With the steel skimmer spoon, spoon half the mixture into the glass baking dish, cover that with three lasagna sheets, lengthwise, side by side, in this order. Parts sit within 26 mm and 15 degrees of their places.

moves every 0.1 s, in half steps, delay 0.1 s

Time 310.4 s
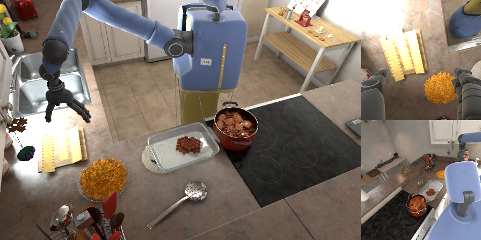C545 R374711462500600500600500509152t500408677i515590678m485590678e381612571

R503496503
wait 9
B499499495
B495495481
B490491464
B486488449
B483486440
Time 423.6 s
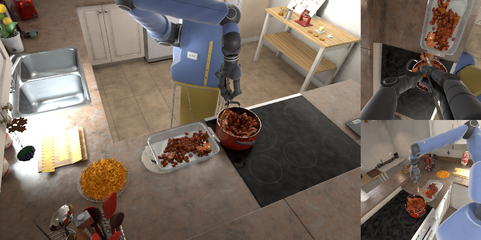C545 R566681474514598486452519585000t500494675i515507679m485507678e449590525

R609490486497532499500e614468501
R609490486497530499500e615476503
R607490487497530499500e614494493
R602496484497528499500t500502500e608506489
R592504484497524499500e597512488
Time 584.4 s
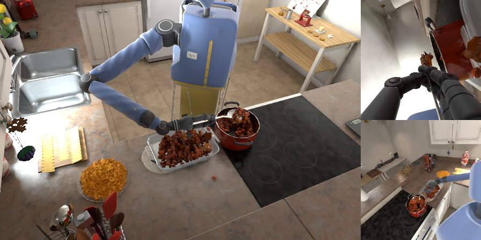C545 R549726484597489520501591542000t500504673i515502677m485505678e379719544

R429496484504508499500
R415496478504510499500
R407496475504510499500e457486561
R407498475504510499500
R405500475504510501500
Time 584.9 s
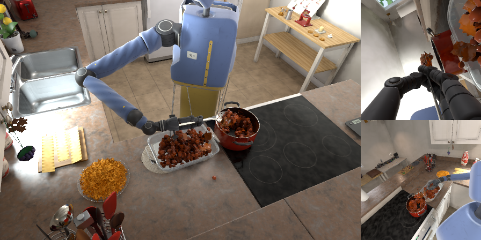C545 R530726479599488513505589544000t500504673i515502677m485505678e370717556

R408504476503510503500
R412508477501508508500
R415514478498504513500
R418514477497504516500
R425510479498504520500
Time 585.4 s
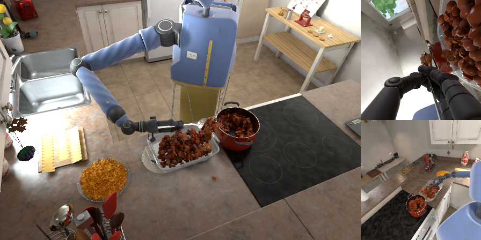C545 R504729472600495505503589545000t500504673i515502677m485505678e361710570

R449498486496502527500e485428505
R477486493496500533500e490414491
R501474497496500537500e497416484
R517474501496500537500
R526472502496498537500
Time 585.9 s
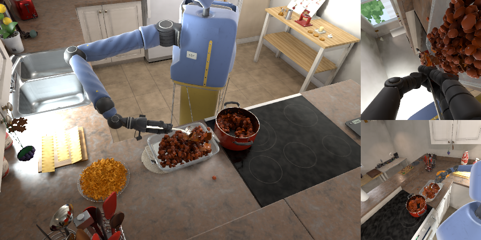C545 R493729468598520502481588543000t500504673i515502677m485505678e358691571

R531474504498498537500
R537470502498498537500
R539468504498498537500
R546460504496498537500
R548456505496498539500
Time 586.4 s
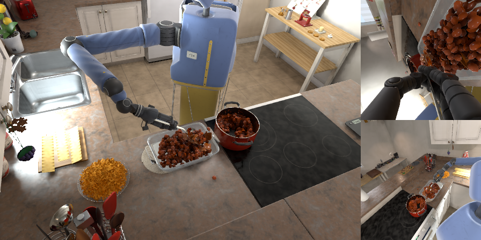C545 R500723468586551502453578540000t500504673i515502677m485505678e362672561

R551456506498498539500
R552460504500500536500e560402440
R556464502500500536500e571400436
R558466503498498539500e583402432
R561470505498498539500
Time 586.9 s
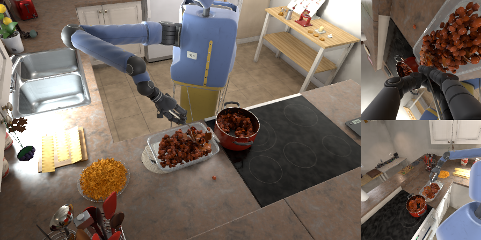C545 R512714469564577501429559539000t500504673i515502677m485505678e377647545

R561476505498500537500
R563480506498500537500
R563484506498500537500
R563488506498500537500
R561494507499500534500
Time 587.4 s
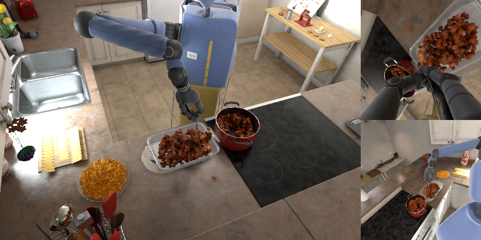C545 R527709469535594500413532537000t500504673i515502677m485505678e405623528

R550496504499500528500
R535498505498498520500
R516498503499500511500
R505498503499500504500
hold
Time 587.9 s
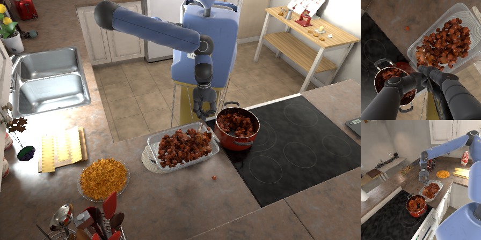C545 R537709470514599499408513537000t500504673i515502677m485505678e428610519

R505498503
hold
hold
hold
R505498503
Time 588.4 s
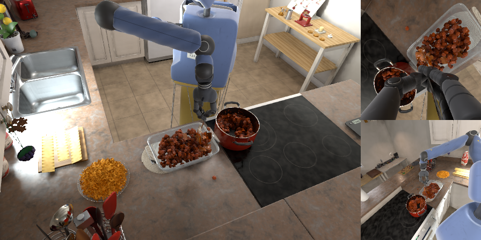C545 R537709470514599499408513537000t500504673i515502677m485505678e429610519

hold
R504498501501500502500
R503496501e503494501
hold
hold
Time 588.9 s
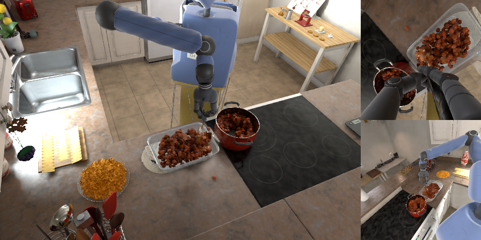C545 R538709470513599499408512537000t500504673i515502677m485505678e430609519

hold
hold
hold
hold
hold
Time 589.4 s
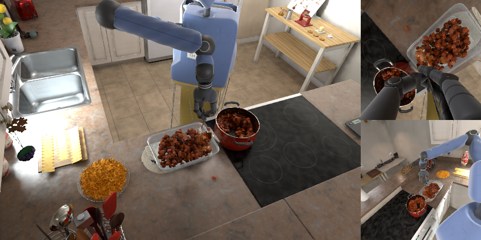C545 R538709470513599499408513537000t500504673i515502677m485505678e430609519

hold
R511464507500498500500
R519428513501494497500
R528410520500488494500
R534412526501482491500
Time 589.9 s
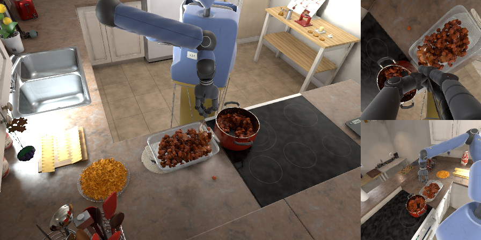C545 R539702471514599500407513535000t500504673i515502677m485505678e430605521

R550430534503478490500e508478512
R564452540505478490500e515488501
R576478544505478490500e519504487
R582498548503480490500e521516476
R582506550503482490500e524520471
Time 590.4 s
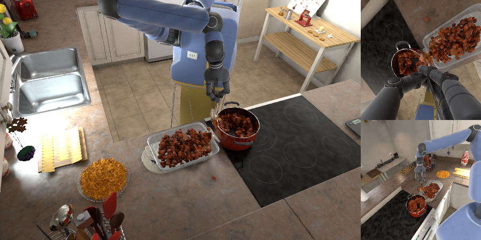C545 R555686482523597506404522516000t500504673i515502677m485505678e436601522

R582508548503482490500e526522470
R569524542501484491500e525528468
R556544534503488495500e523534467
R534560520501494497500e515538470
R516570509500498500500e507540472
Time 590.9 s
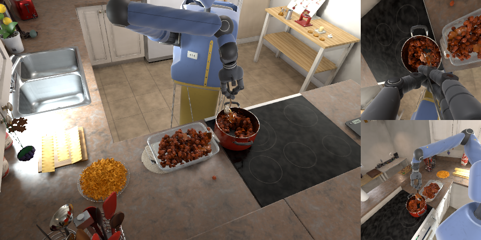C545 R572692492528596511404527503000t500504673i515502677m485505678e443605515

R506572504
R503572501
R492568496502502493500
R483564493505502484500
R473556490511500475500
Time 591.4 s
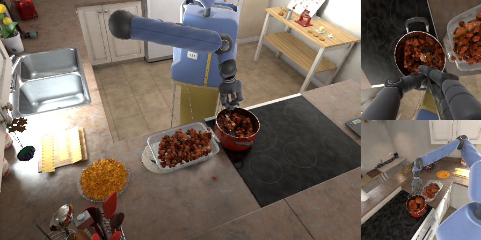C545 R573712492529595511404529503000t500504673i515502677m485505678e442617508

R468552488513500470500
R469546489514500468500
R471542491514500468500
R479540494514500468500e414608521
R488542502515500470500
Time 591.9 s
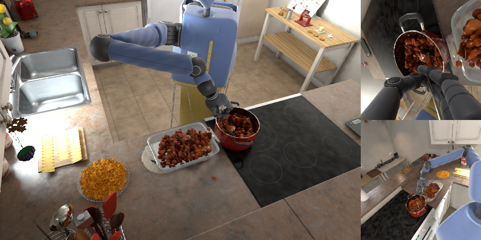C545 R566724489553582521416553508000t500503673i515501677m485504677e417645509

R505536509513500475500
R520528516509500482500
R536522524505500490500
R541514526504500492500
R537510523504498492500
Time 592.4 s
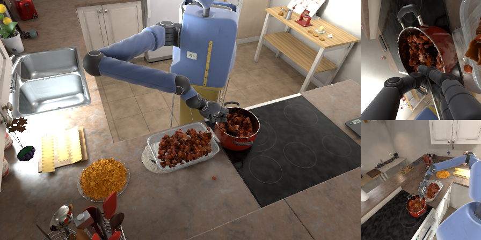C545 R567730490569566528429569514000t500503673i515501677m485504677e406665511

R529506518506498492500
R511500507508500487500
R490492497512500479500
R472488486514500472500
R464490481514500468500
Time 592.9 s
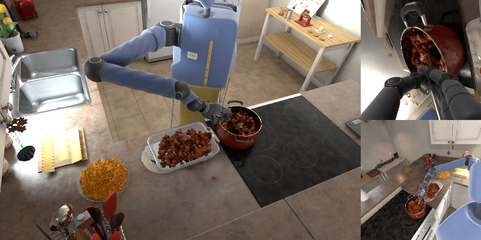C545 R571731492576557531436575517000t500504673i515502677m485505678e404675512

R459500478516502465500
R455508479515504463500
R456512483515508463500
R460512488515510463500
R466512493515510463500
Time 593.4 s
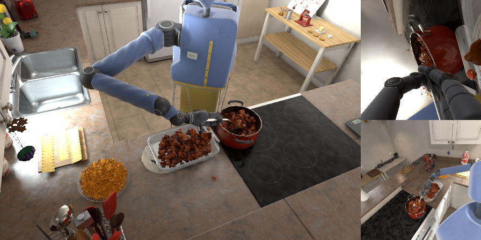C545 R559731487589529534461588528000t500504673i515502677m485505678e390697525

R472508497513512464500
R477494499510514467500e471584565
R478478503507514472500
R482472504507512477500
R487476506506510479500
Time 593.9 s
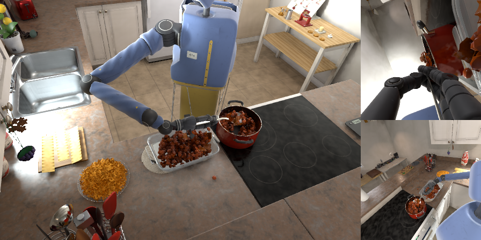C545 R551730486597500525490591539000t500504673i515502677m485505678e382719541

R495484504504506486500
hold
hold
hold
hold
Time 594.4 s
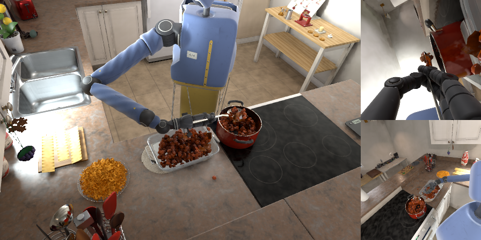C545 R549726486597490521501591542000t500504673i515502677m485505678e380725546

hold
R501498502
R501498502501500497500
hold
hold
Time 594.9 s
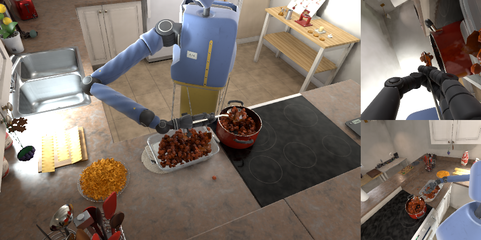C545 R549726486597489520501591542000t500504673i515502677m485505678e380726547

hold
R481496494500504500500
R456498483500506500500
R432498474499508498500
R418498469501510497500
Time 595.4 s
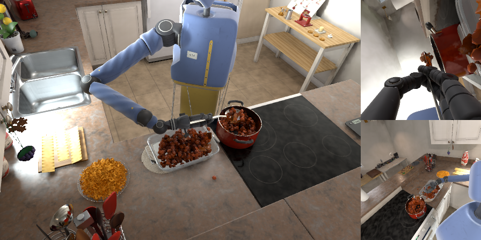C545 R544727484598489518502591542000t500504673i515502677m485505678e377725550

R407498464501510497500
R407500464501510497500
R407500464500510500500
R406502466500510500500
R403502470501510502500e467474547
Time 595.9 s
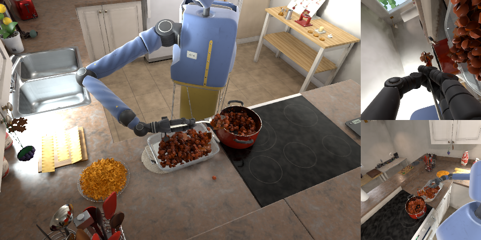C545 R519727474599489509507590542000t500504673i515502677m485505678e368722563

R402506474501510504500e469472546
R403504476499510504500
R405504475500508506500
R405506475500508506500
R405506475500508506500
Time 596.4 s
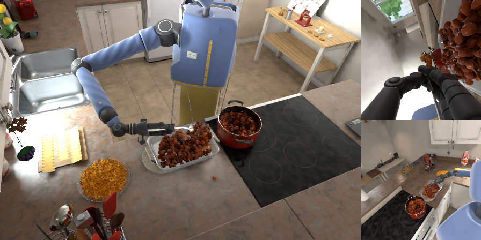C545 R492729467600493500507591542000t500504673i515502677m485505678e360714575

R405506475500508506500
R407504475500508506500
R408504476500508506500
R405504475500510506500
R407506475500510506500
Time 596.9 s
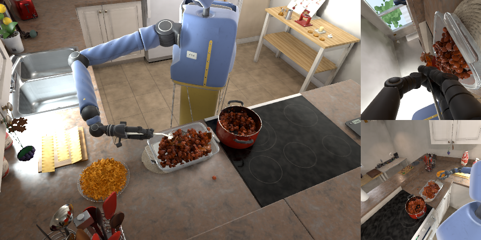C545 R466731459600499492504591542000t500504673i515502677m485505678e356708583

R409504476500508506500
R423496478503508514500
R440486480503506522500
R475476487504504530500
R501472491504502537500e501432478
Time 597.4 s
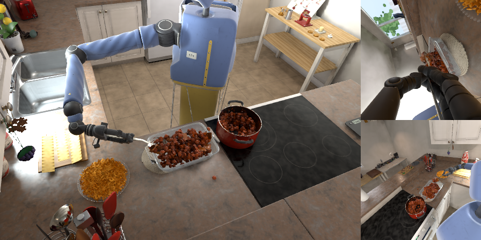C545 R443732453598510485497590543000t500504673i515502677m485505678e353698586

R520470497505500539500e503432472
R529470499507500538500e508432468
R535468497507498538500e513430458
R541468497505498540500e517430452
R545464495505498540500
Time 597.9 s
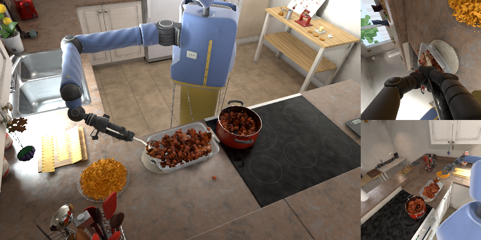C545 R447726451589542485469583547000t500504673i515502677m485505678e354680580

R547456495507498538500
R549456496507500538500
R553456495505500540500
R558460495505498540500
R559464493507498538500
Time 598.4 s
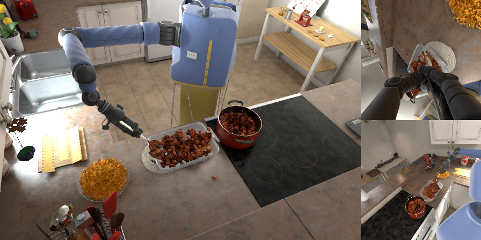C545 R458718449569571488443564551000t500504673i515502677m485505678e361661565

R563468491507500538500e567408424
R563474493507500538500e576400426
R566476495505500540500e588398424
R568482494507500538500e600390428
R567488492507500538500e613386434
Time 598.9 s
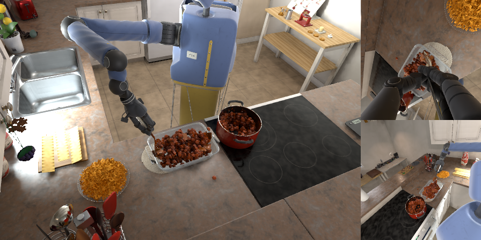C545 R473711447541591492425538553000t500504673i515502677m485505678e379637546

R561492492506500536500e617394441
R549496496503500528500e601420455
R535496499501500521500e576446468
R517496501500500513500e542474481
hold
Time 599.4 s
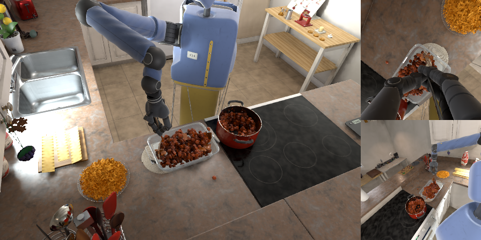C545 R486710445514599496417514555000t500504673i515502677m485505678e405612534

hold
hold
hold
hold
R505498503
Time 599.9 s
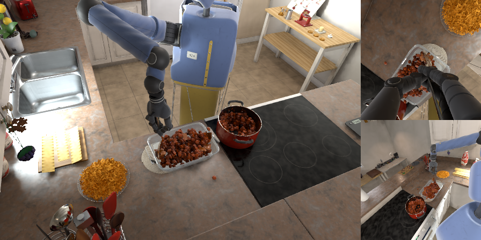C545 R486710445512599496417512555000t500504673i515502677m485505678e407611533

R505498503
R505496503
hold
hold
hold
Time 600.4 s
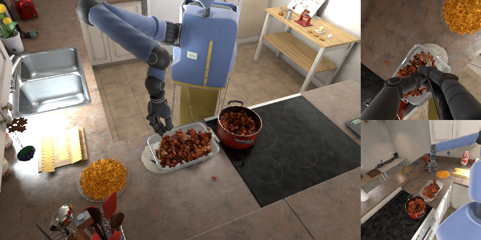C545 R487710445512599496417512555000t500504673i515502677m485505678e408611533

hold
hold
hold
hold
hold
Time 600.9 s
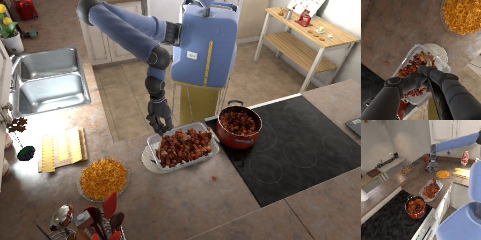C545 R487710445512599496417512555000t500504673i515502677m485505678e408611533

hold
hold
hold
hold
hold
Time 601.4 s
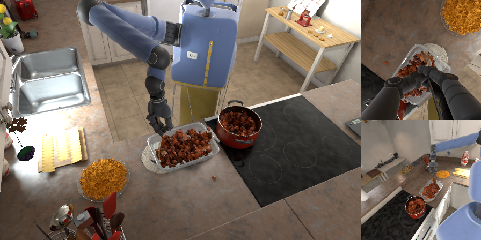C545 R487710445512599496417512555000t500504673i515502677m485505678e408611533

hold
hold
hold
R513462506500498500500e519462513
R526430514499496498500e529438524
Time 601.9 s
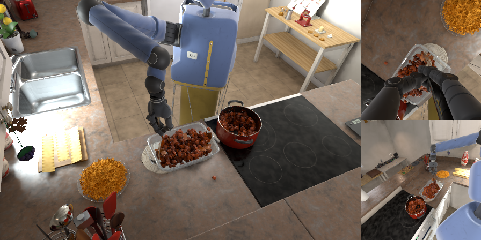C545 R487710445512599496417512555000t500504673i515502677m485505678e408611533

R552426529499494498500e525452519
R573446541501492496500e516478505
R584464543500490494500e514490497
R589474546502490493500e513496494
R590480548502490493500e513500489
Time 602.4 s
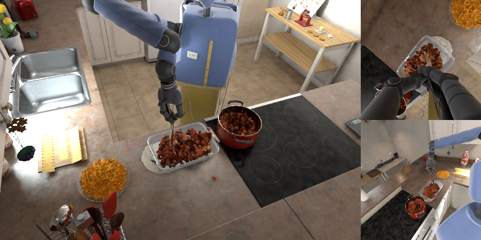C545 R501696453516599497414515549000t500504673i515502677m485505678e414600537

R592478547501490491500e513500489
R594476548499492492500
R593478549499492492500
R592478547501490491500
R589478546502490493500e521512474
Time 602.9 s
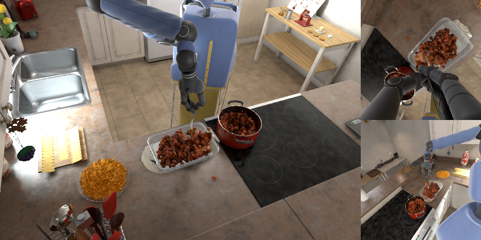C545 R528690466523597499411521541000t500504673i515502677m485505678e420599533

R591478545502490493500
R594484546502492493500
R596490548500492494500
R599496549500494494500
R599502549500496494500
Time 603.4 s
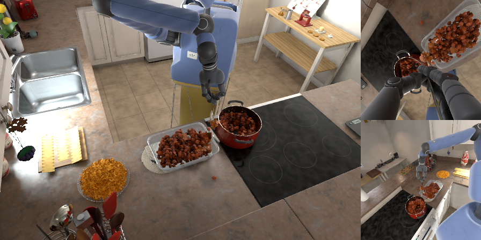C545 R552687478528596501410526534000t500504673i515502677m485505678e430599526

R598506547501496496500
R593516544501496497500e555506469
R581528540499496498500
R553548526
R527566512500498500500
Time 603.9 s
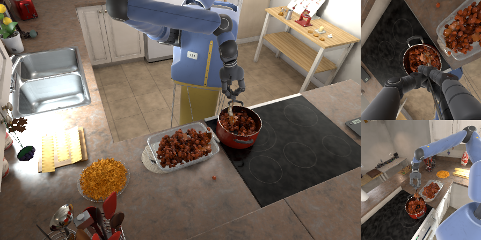C545 R574691489530595502409528531000t500504673i515502677m485505678e443600519

R510574505501500502500
R505574503
R496570501500500494500
R485568501502500487500e443566481
R473562501503500478500
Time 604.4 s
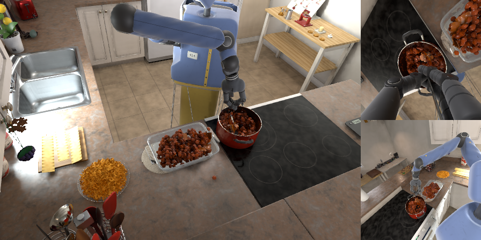C545 R577710490530595502409528531000t500504673i515502677m485505678e445611511

R466556501502500470500
R463546498503500465500
R465540497504500463500
R474544498504500463500
R483542499505500465500
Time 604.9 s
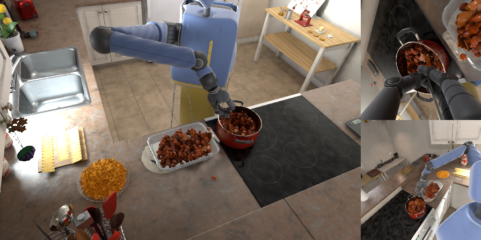C545 R569723490555583505420551532000t500503673i515501677m485504677e417637511

R500536500503500472500
R516530503501500478500
R534520507500500487500e492548494
R545514508500500494500e516524484
R549510509501500496500
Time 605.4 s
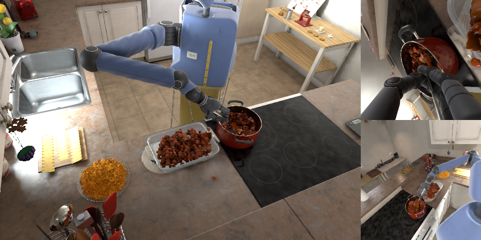C545 R570730490575566507436569534000t500504673i515501677m485504677e403662515

R542508507500500494500
R518500504500500487500
R497494503502500480500
R477488501501500472500
R463488498503500465500
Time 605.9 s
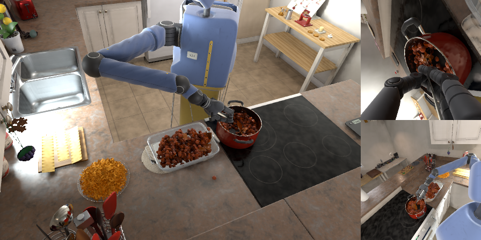C545 R575731491580559509442573535000t500504672i515502677m485506678e402669514

R453494497504500463500
R450504496505498460500e424600574
R451510493505498458500
R455514492505496458500
R464514493505494458500
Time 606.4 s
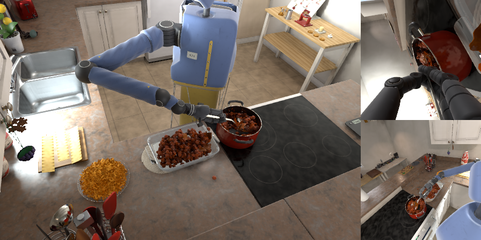C545 R564730489594532511466587537000t500504673i515502677m485505678e385691530

R472510493505494460500
R478496491507494464500
R482478491506492468500
R487472494506492473500
R492474494503494478500
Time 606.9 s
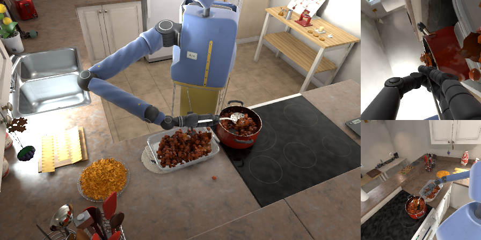C545 R555730487598500518493591540000t500504673i515502677m485505678e380712540

R497484497502498487500
hold
R503496501
hold
R503498501501500497500
